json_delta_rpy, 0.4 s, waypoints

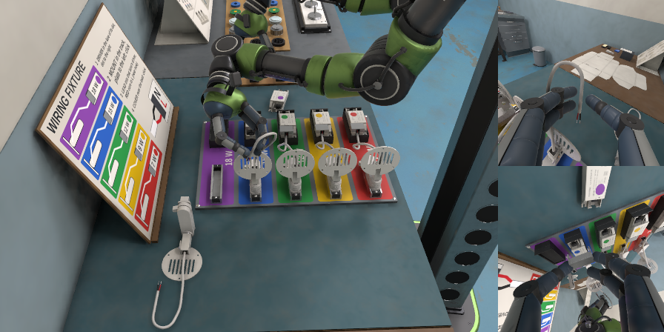R 485 -124 138, -14 63 -76, -98 3 20, 22, tips 0 -20 145, 12 24 147, -12 15 145. L 441 253 193, -56 75 -36, 77 63 10, 13, tips 0 16 145, 12 -14 146, -12 -14 146. Base. Camera 339 898 764, 12 -72 -69, -99 -14 -3

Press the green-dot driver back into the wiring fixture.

{"right": {"position": {"x": -0.1, "y": 0.0, "z": 0.1}, "grip": 0.06, "thumb": {"thumb_x": 0.0, "thumb_y": 6.8, "thumb_z": -2.0}, "index": {"index_x": 0.0, "index_y": -11.0, "index_z": -3.0}, "middle": {"middle_x": 0.0, "middle_y": -0.1, "middle_z": 0.1}}, "left": {"position": {"x": 0.0, "y": -0.1, "z": 0.0}, "grip": 0.07, "thumb": {"thumb_x": 0.0, "thumb_y": -4.5, "thumb_z": 0.0}, "index": {"index_x": 0.0, "index_y": 4.3, "index_z": 0.1}, "middle": {"middle_x": 0.0, "middle_y": 4.4, "middle_z": 0.0}}, "base": {"forward": 0.1, "left": 0.0, "turn_left": 0.0}}
